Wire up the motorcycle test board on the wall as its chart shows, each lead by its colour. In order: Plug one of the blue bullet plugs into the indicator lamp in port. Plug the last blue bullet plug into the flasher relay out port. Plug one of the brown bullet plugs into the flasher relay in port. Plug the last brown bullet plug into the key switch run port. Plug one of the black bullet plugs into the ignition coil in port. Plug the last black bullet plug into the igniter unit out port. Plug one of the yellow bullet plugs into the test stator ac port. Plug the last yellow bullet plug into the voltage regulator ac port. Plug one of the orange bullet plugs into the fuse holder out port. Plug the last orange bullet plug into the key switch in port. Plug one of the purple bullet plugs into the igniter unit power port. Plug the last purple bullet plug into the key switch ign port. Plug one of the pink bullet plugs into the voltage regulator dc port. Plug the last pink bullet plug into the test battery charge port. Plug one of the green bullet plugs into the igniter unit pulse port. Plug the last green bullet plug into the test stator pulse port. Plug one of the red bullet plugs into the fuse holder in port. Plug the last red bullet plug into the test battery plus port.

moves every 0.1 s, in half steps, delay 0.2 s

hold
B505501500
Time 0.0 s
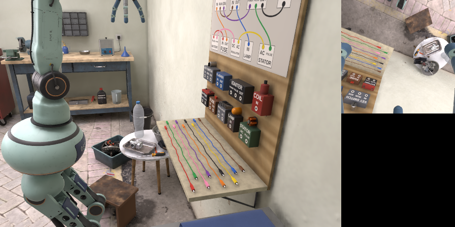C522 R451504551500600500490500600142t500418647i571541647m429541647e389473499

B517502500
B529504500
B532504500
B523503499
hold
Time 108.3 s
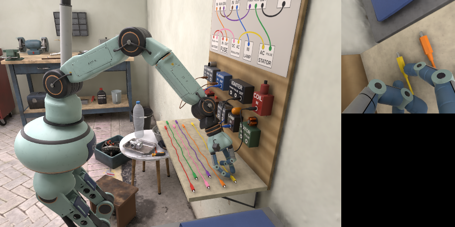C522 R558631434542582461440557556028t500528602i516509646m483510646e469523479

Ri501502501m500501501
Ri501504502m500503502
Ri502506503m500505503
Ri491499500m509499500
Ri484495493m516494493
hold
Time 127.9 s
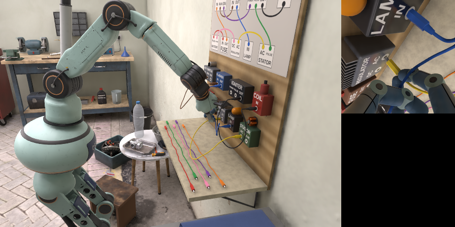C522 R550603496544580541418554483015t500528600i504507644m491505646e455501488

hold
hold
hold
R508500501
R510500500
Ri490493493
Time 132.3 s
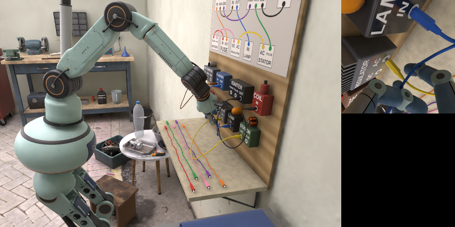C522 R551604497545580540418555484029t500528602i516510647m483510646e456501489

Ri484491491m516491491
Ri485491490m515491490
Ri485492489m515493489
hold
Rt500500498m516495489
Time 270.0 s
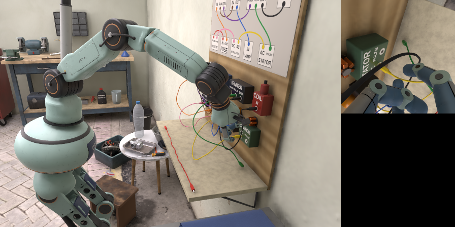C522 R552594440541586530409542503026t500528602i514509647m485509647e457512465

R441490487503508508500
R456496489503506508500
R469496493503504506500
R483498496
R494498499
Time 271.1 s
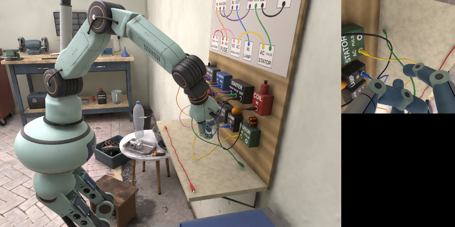C522 R537593438538588530407536512026t500528603i514509647m485509647e449503466

R520538527500510500500
R516542524500508500500
R511542519
R506536513500502500500
R505528507
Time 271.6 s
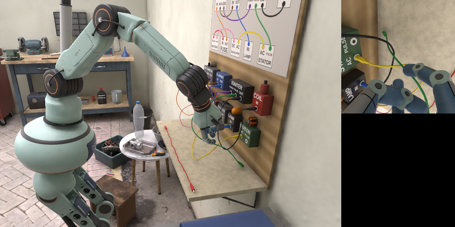C522 R542602444540588527409535520026t500529603i514509647m485509647e453506469

R503520506
hold
R500502500
hold
R500500500
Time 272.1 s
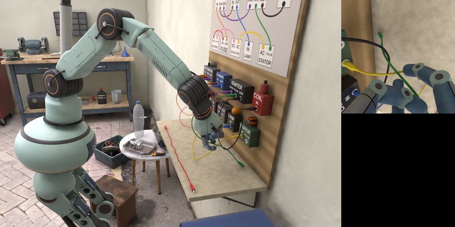C522 R543608446540588526409535520026t500529603i514509647m485509647e455508469

Ri491494499m509495499
Ri485491491m516491491
Ri485491491m516491491
Ri488493491m512493491
Ri488496492m512495492
hold
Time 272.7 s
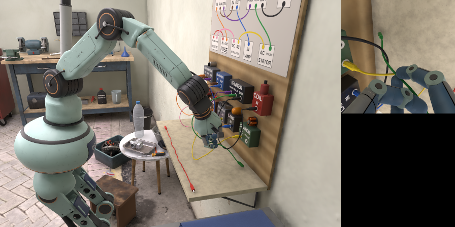C522 R543608446540588526409536520012t500528603i507500643m493501643e455508469

Rt500500498
Rt500499497
hold
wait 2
R494490499t500500501
R486478498t500501502
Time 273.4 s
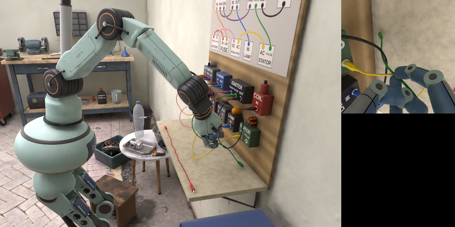C522 R543608446540588526409536520012t500527600i507499642m493499642e455508469

R479468497
R475462496500502500500t500501502
R469458495500504500500
R465458495500506500500t500500499
R461460496500510502500t500499498
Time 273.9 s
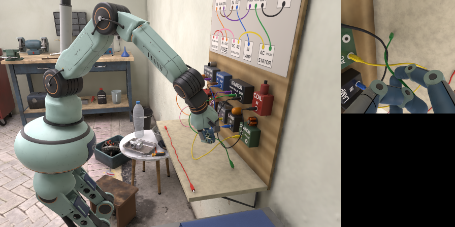C522 R538600445541588526409536521012t500528602i507499642m493499642e449501470

R459462496500514502500
R457464495500518500500
R455468497500520500500
R459472498500518502500
R467478497500516502500t500501501
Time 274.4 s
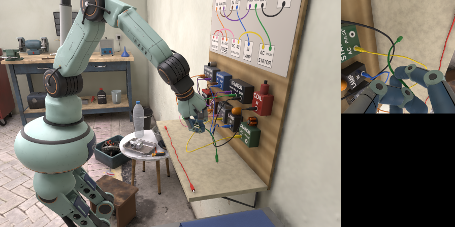C522 R527590444544587521413536533012t500528600i507499642m493499642e437490476

R475484496500512502500t500501502
R482488499500508500500
R490494500
Rt500499499
R500502500500500502500t500499498
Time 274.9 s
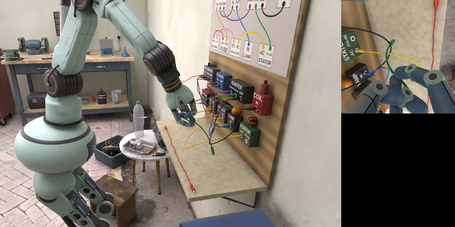C522 R520585443546587515417536543012t500529602i507499642m493499642e431485479

hold
hold
hold
hold
Rt500501501
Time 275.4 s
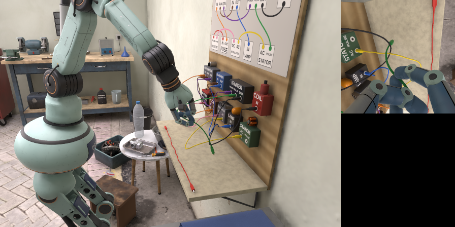C522 R519585443545588515417535543012t500528600i507499642m493499642e432485479

R502498500t500501502
R504486499
R506472501
R506458499t500499499
R506450497t500499498
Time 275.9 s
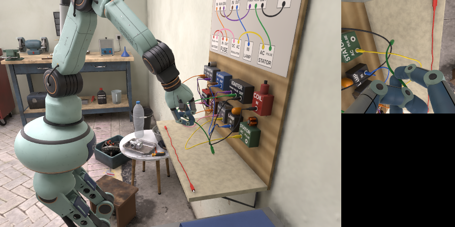C522 R520583443545588515417535543012t500529602i507499642m493499642e431485480

R501448496
R497454496
R495466495
R495476495
R496488499t500501501
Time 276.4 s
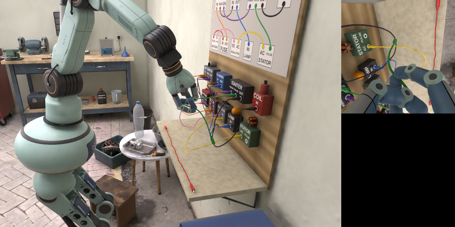C522 R520570442545588515417535543012t500528600i507499642m493499642e427483482

Rt500501502
hold
hold
Rt500499499
Rt500499498
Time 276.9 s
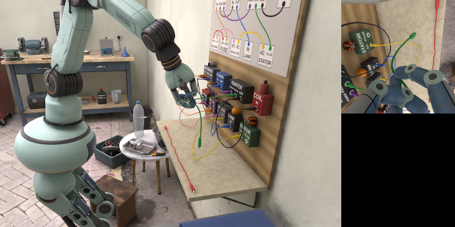C522 R520568442545588515417535543012t500528602i507499642m494499642e427482482

hold
hold
hold
Rt500500501
hold
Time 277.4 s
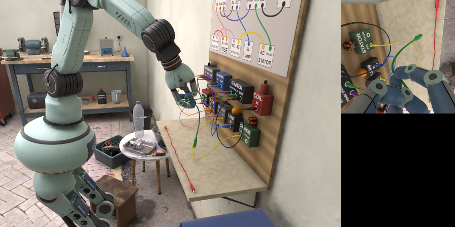C522 R520568442545588515417535543011t500528600i507499641m494499642e427482482

Rt500501502
hold
hold
Rt500500498
hold
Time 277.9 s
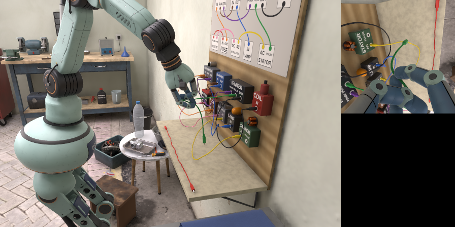C522 R520568442545588515417535543012t500528602i507499641m494499642e427482482

Rt500499498
hold
hold
Rt500500501
hold
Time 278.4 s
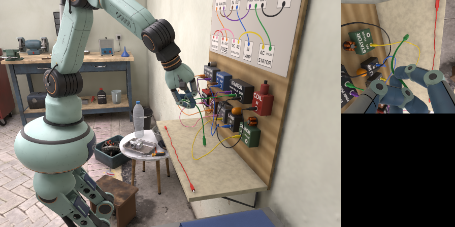C522 R520568442545588515417535543012t500528600i507499641m494499642e427482482

Rt500501502
hold
hold
Rt500500499
Rt500499498
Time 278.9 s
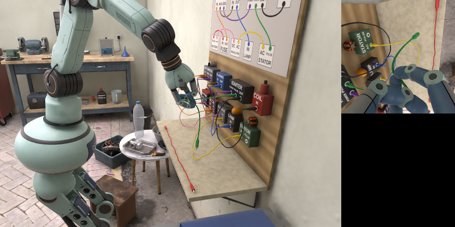C522 R520568442545588515417535543012t500528602i507499641m494499642e427482482

hold
hold
hold
Rt500500501
hold
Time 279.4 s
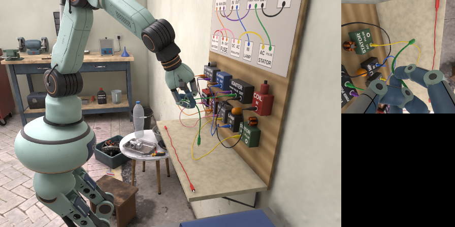C522 R520568442545588515417535543012t500528600i507499641m494499642e427482482

Rt500501502
hold
hold
Rt500500499
Rt500499498
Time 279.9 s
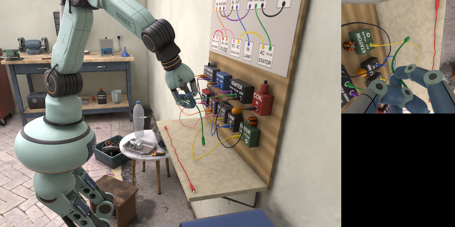C522 R520568442545588515417535543012t500528602i507499641m494499642e427482482

hold
hold
hold
hold
Rt500501501
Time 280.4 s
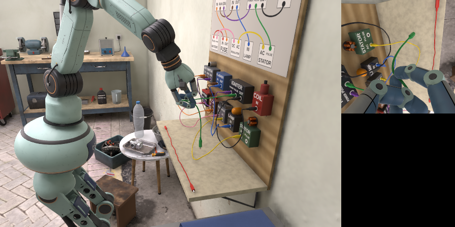C522 R520568442545588515417535543012t500528600i507499641m494499642e427482482

Rt500501502
hold
hold
Rt500499499
Rt500499498
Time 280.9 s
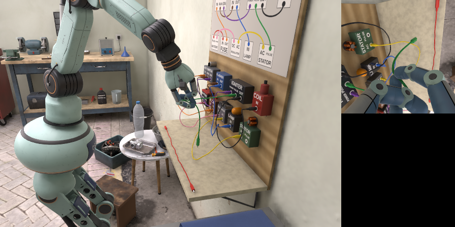C522 R520568442545588515417535543012t500529602i507499641m494499642e427482482

hold
hold
hold
hold
Rt500501501
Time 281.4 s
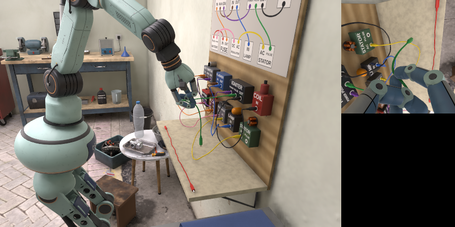C522 R520568442545588515417535543011t500528600i507499641m494499642e427482482

Rt500501502
hold
hold
Rt500499499
Rt500499498
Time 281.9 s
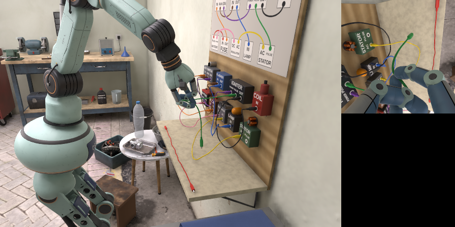C522 R520568442545588515417535543012t500529602i507499641m494499642e427482482

hold
hold
hold
Rt500500501
hold
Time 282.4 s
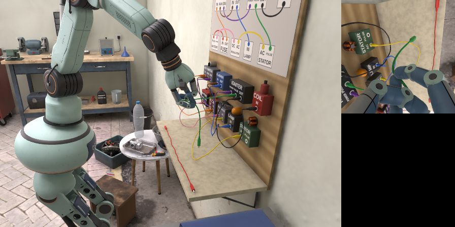C522 R520568442545588515417535543011t500528600i507499641m494499642e427482482

Rt500501502
hold
hold
Rt500500498
hold
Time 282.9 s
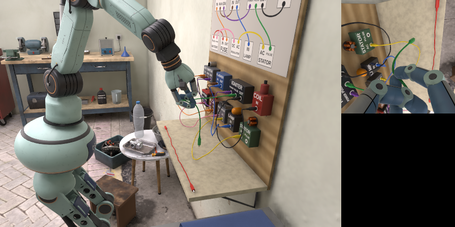C522 R520568442545588515417535543012t500528602i507499641m494499642e427482482

Rt500499498
hold
hold
Rt500500501
hold
